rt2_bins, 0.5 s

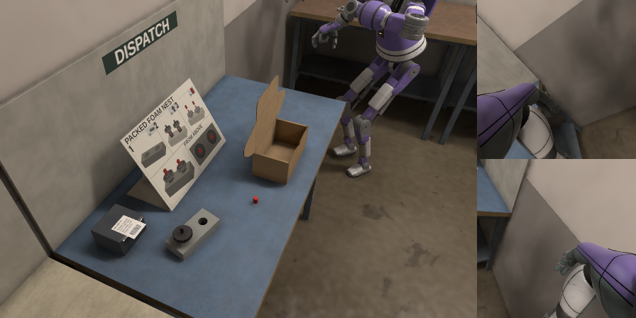R 418 -327 1116, 0 0 -100, 97 -23 0, 78, tips 15 0 124, 23 93 126, 7 93 126, -10 40 66. L 453 98 1031, 0 0 -100, -85 53 0, 75, tips 15 -2 124, 24 -91 126, 6 -92 125, -10 -40 66. Base. Camera 1445 1599 1840, -25 -70 -67, -94 33 0

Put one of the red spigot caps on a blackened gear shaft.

0 128 128 128 128 128 128 48 128 128 128 128 128 128 128 128 128 128 128 128 128 128 128 128 128 128 57 128 128 128 128 128 128 128 128 128 128 128 128 125 117 129
